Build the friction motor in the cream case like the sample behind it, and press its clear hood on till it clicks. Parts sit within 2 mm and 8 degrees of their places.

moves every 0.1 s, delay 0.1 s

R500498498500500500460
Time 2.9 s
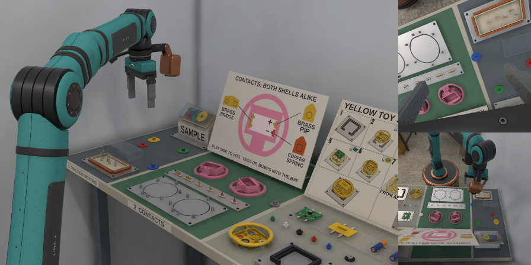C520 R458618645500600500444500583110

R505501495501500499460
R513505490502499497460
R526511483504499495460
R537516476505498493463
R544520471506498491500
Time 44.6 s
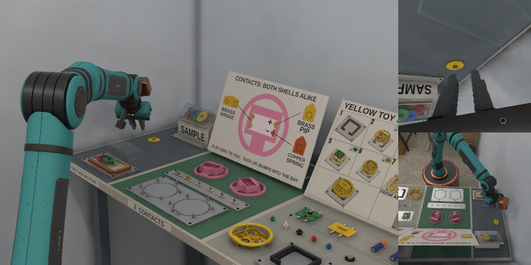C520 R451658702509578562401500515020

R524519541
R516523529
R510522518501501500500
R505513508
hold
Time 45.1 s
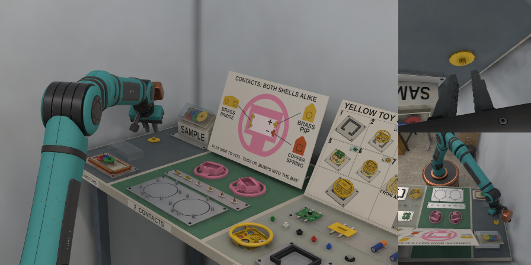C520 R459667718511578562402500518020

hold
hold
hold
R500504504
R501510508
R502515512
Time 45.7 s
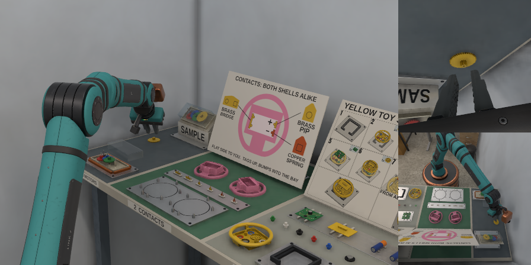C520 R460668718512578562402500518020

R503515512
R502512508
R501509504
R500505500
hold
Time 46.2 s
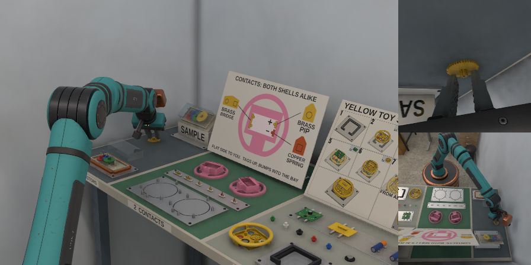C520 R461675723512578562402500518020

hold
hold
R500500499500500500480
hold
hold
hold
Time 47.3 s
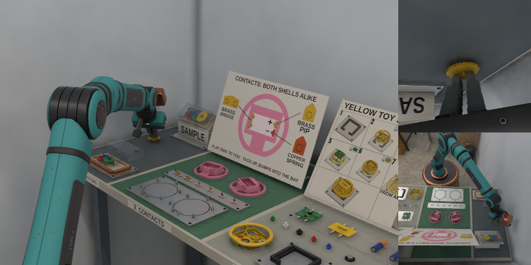C520 R461672723512577562402500518008

R499476499
R500484499
hold
R500495499
hold
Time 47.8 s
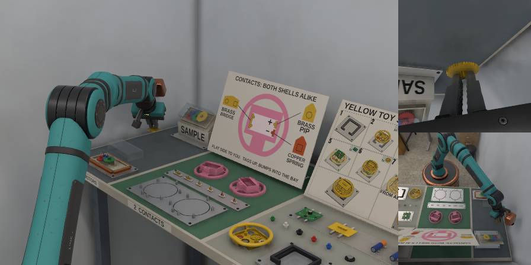C520 R461665723512578562402500518008

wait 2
R497491491
R493483482
R487478467500499500500
R482480455500498500500
R478487446
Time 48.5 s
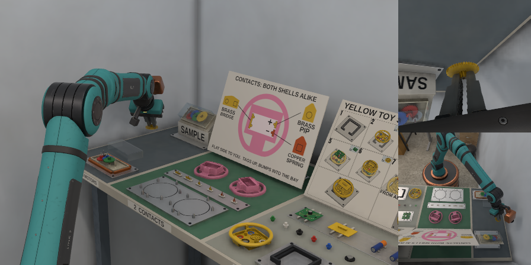C520 R459660718511577562402500518008

R476492441500498500500
R475496440499498500500
R475498440499497500500
R476499440
R476499440500498500500
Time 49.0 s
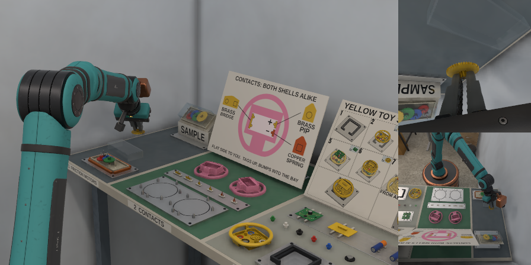C520 R449657696510577563401500515008

R477500441500498500500
R477502444499498500500
R479507449499498501500
R482511456
R487515466
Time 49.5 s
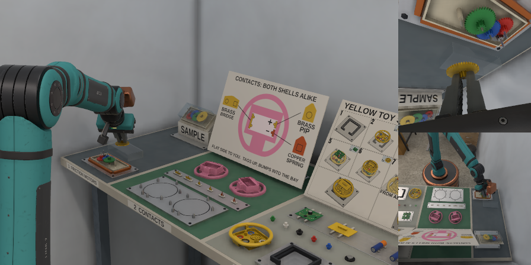C520 R438658668508577563401500512008

R491514476
R495511487
hold
hold
hold
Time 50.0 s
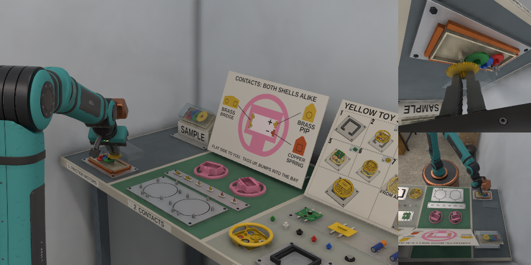C520 R434664658507577563401500511008

hold
R499501499
R500504499
R500507499
R500507499
R500507499
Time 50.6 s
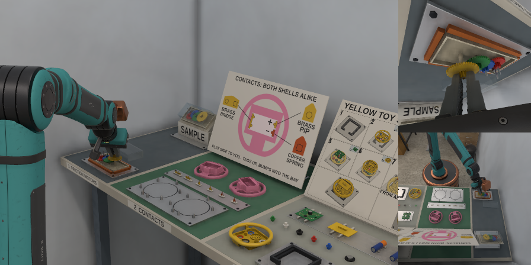C520 R434666658507578563401500511008

R500506499
R500504499
hold
hold
R499499499500499500510
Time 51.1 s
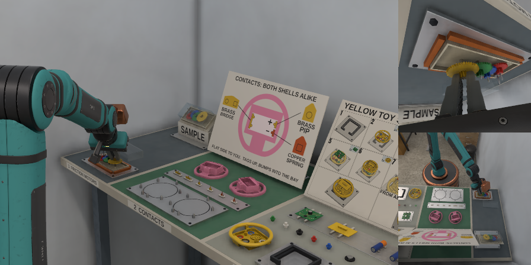C520 R435669658507577563401500511008

R499499499500499500507
hold
hold
R500494499
R500484499
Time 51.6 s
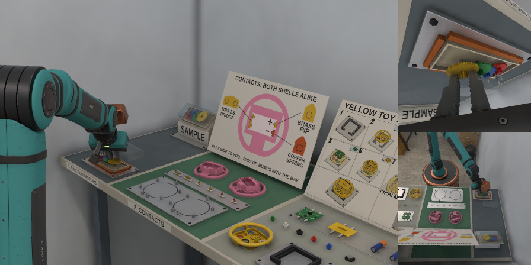C520 R434669658506577563401500510015

R502474501500497500500
R505468505500492500500
R508473509500486500540
R510481513500482500540
R511490514501480500540
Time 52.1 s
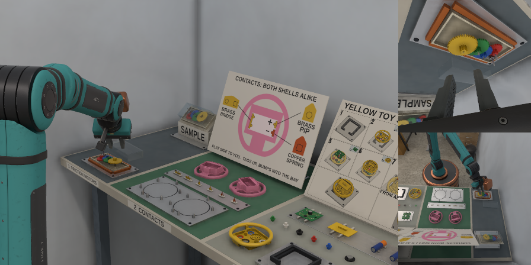C520 R436659661499578563400500499038

R512495515501480500524
R512497515501479500500
R511498514501479500500
R511499514501479500500
R512499514501479500500
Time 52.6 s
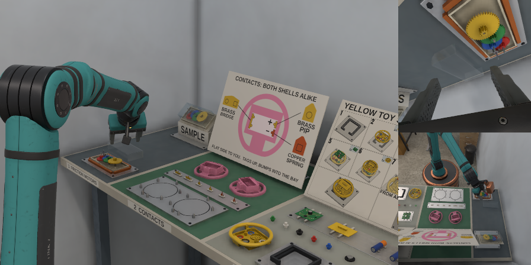C520 R441657667482577561404500471073

R513502515500479500500
R514504516500479501500
R514508516500482501500
R512511514500487501500
R508510510501493500500
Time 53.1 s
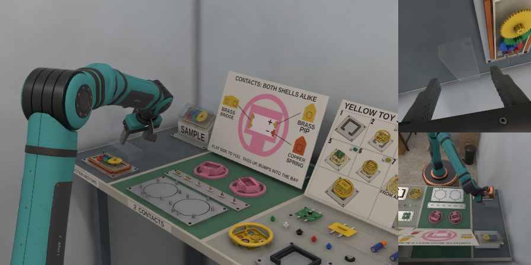C520 R448660675462577551420500440073

R504505504
hold
hold
R500499499
hold
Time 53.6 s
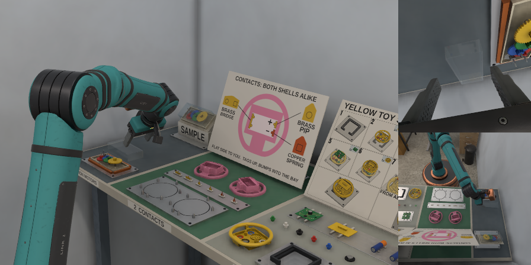C520 R449662677460577550422501437073

hold
R494500505
R488502511
R481505519500501500500
R478507523
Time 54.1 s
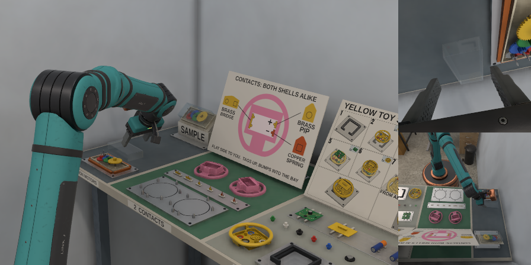C520 R447663680460577550422500437073

R477510524500501500500
R479513522500501500500
R485514515
R490515509
R495514505
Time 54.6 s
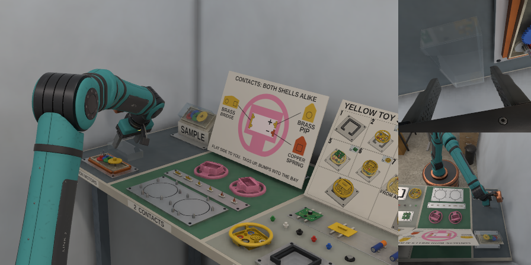C520 R438669689461577550421500438073

R497513503
R498508502
hold
hold
R500499498500500500480
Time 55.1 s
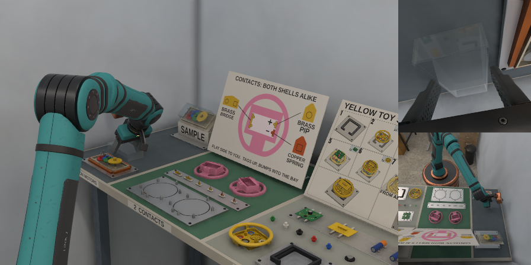C520 R437674691461577551421500438073

hold
hold
R499498499
R499497499
R499490499500500500495
R500482499
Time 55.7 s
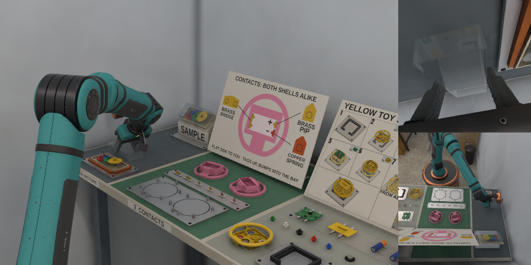C520 R437674691461577550421500438058

R500472499
R500467499
R500468499
R500475498
R500485499
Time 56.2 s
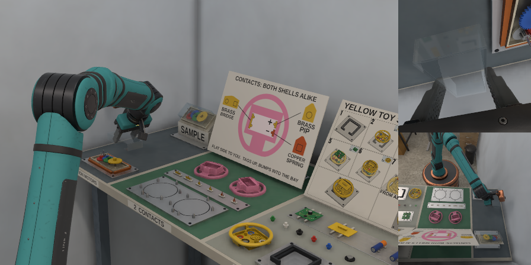C520 R437663691461577550421500438057

hold
hold
hold
R496494489
R492490478500499500500
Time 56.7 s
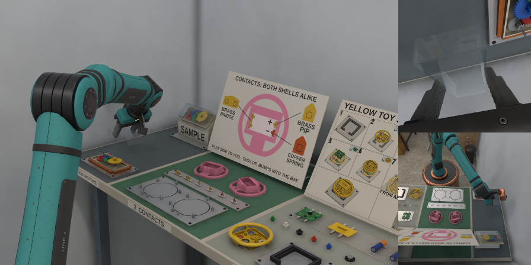C520 R437660691461577550421500438057

R486489461501498500500
R483492450501497500500
R482499446500497500500
R483505449499497500500
R486511461
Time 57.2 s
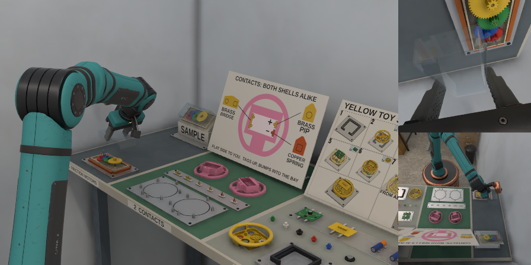C520 R431657675459576550423501436057

R490513472499498500500
R495509485
R498504493
hold
hold
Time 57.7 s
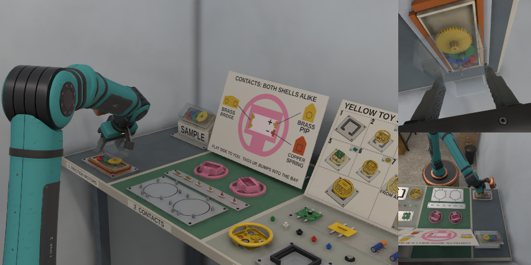C520 R427662664458577548424500434057

hold
R500505499
R500511499
R500515499
R500514499
R500511499
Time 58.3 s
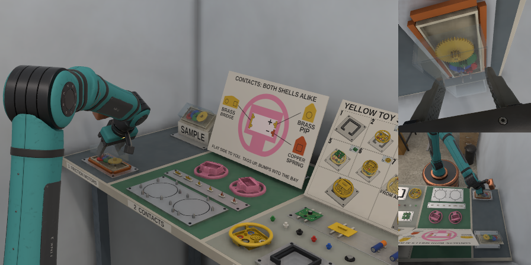C520 R427666664458577548425500434058

R499510499500500500490
R499508499
R500507498
R500509499
R500511499500500500500
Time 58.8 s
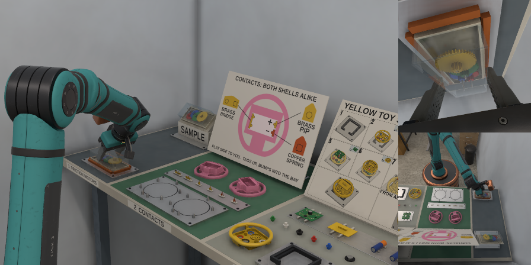C520 R427669663458577549425500434059

R499511499
R499511499
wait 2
R499507499
R499502499
R499498499
R499495499
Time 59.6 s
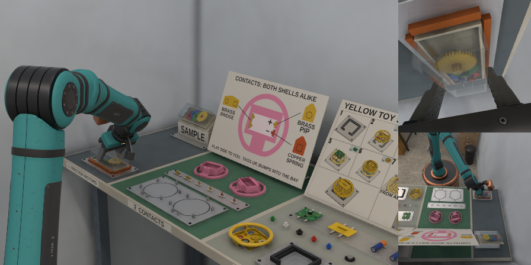C520 R427670663457576549425500434059

hold
R500495499
hold
hold
hold
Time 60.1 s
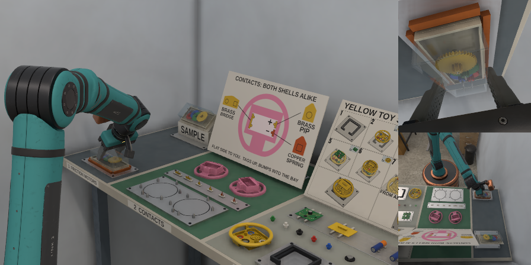C520 R427669664458577548425500434059

R499500499
R499502499500500500514
hold
R500500499
hold
R500497498
R500489498
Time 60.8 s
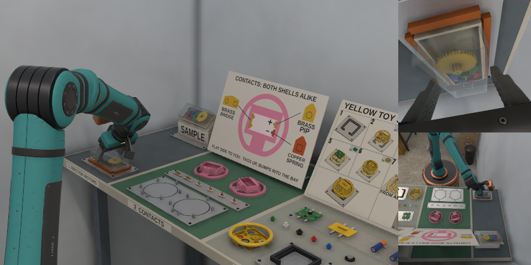C520 R427670664458577548425500434073

R500479498
R502468496
R505463492
R514463482
R523466472
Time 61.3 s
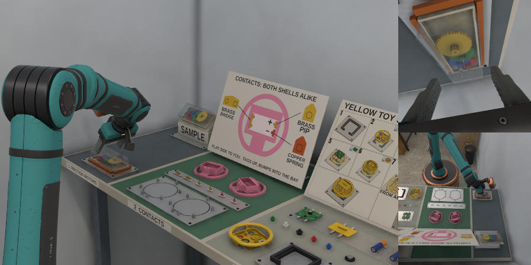C520 R428661663458577548425500434073

R530472465
R530476464
R524482470
R517486478
R509493488
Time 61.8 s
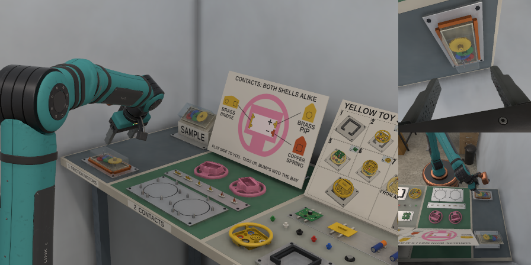C520 R440649649458577549425500434073

hold
hold
R500498499
hold
hold
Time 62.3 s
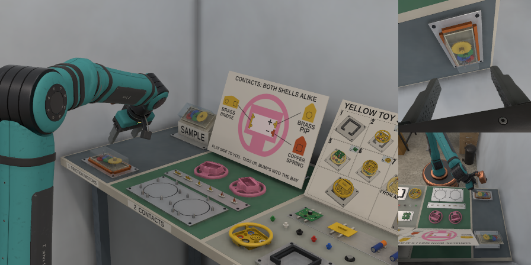C520 R442647647458577548425500434073

hold
hold
hold
hold
hold
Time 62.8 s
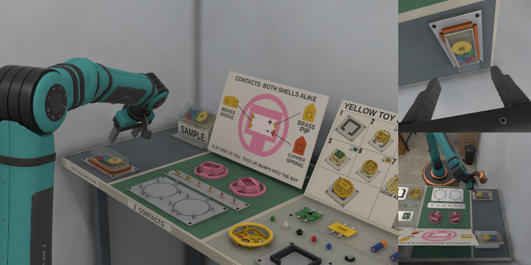C520 R442647647458577548425500434073

done
